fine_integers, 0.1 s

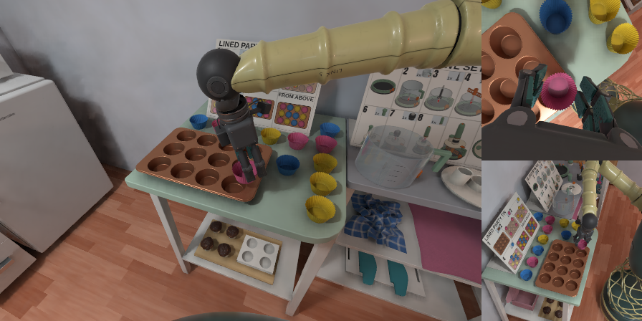R 533 54 902, 11 -24 -96, -90 -43 0, 62. Head 9 41. Camera 134 14 1264, 74 12 -66, 16 -99 0
53291,5408,90162,25155,-15907,3338,6196,1625,7204

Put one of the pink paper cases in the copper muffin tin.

53062,7836,89667,26219,-14503,3383,6154,1630,7204
